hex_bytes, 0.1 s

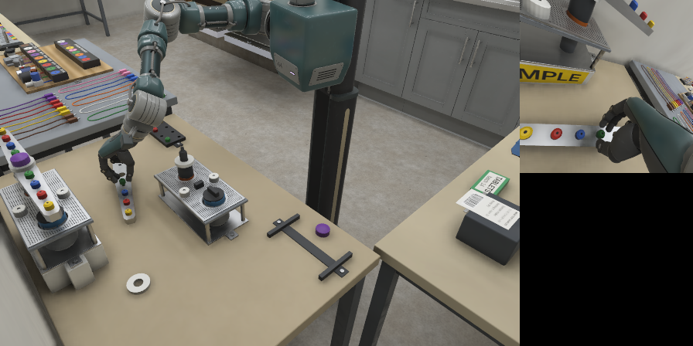R -368 614 799, 1 100 1, -100 1 9, 19, tips 15 30 125, 24 63 125, 6 64 125, -10 40 66, -22 40 59. Base. Camera 1458, -1 60 80, 100 1 0

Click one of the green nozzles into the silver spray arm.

800800800800800800DD68098508008007D680D8007BF800800800800800800800800800800
